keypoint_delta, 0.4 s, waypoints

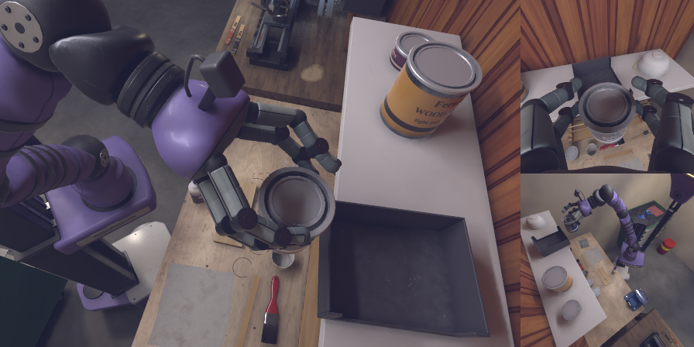R 54 266 120, 82 42 -39, -43 0 -90, 64, tips 18 -40 147, 18 40 147, -18 41 147, -18 -41 147. Camera 949, 5 87 48, 100 -5 0

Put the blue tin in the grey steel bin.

R649525482501501504497501495t500500500i500500500m500480497r500520497
